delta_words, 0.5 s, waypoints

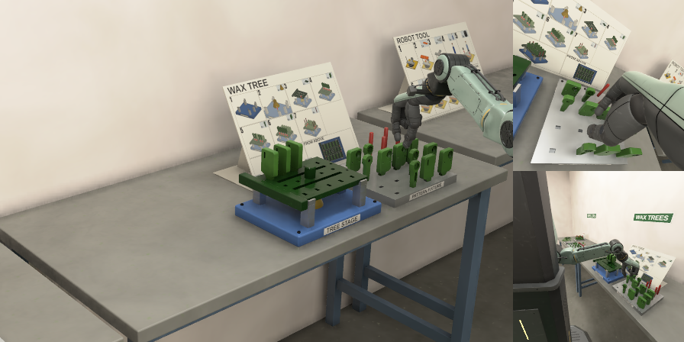R 400 731 2027, -8 100 3, -38 -5 92, 11, tips 20 35 149, 21 78 150, 8 53 89, -14 48 80. Base. Camera 863, 1 38 93, 100 -2 0

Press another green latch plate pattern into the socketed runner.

R right 76 down 36 away 29 tipaway 1 ccw 17 tipright 1 open 1t500500500i500500500m500500500r500500500 B500500500
